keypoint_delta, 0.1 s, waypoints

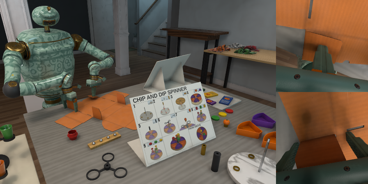R -456 604 1156, 2 100 -1, 84 -2 -54, 99. L -339 587 1341, -9 99 -13, -53 -16 -83, 0. Base. Camera 617, 0 39 92, 100 1 0

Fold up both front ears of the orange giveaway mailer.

R503507498490496506498504502 L500513498499500496499501496 B500500500
